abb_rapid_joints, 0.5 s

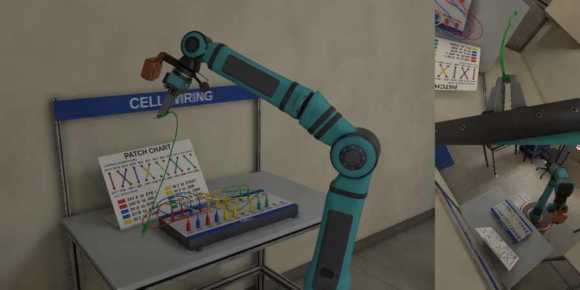R joints -29 -15 79 12 88 -10, 451 266 494, 31 40 -86, -68 73 10, 11. Camera -681 878 694, 79 -57 -24, -59 -81 -2
MoveAbsJ [-28.7,-14.7,78.6,12.0,87.9,-10.0], vmax, fine, tool0;
g_MoveTo 10.8;

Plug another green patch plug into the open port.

MoveAbsJ [-17.0,-12.0,69.3,2.7,99.3,17.7], vmax, fine, tool0;
g_MoveTo 0.0;
